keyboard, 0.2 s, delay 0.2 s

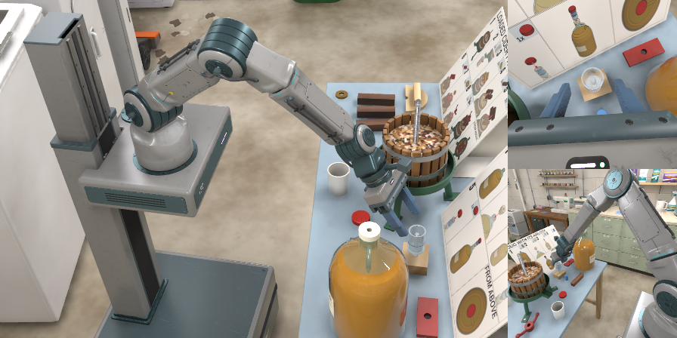R 235 1162 1093, 50 82 -29, -50 0 -86, 66. Camera 1296, -6 66 74, 100 9 0

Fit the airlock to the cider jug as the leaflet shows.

> d11 f20 s6
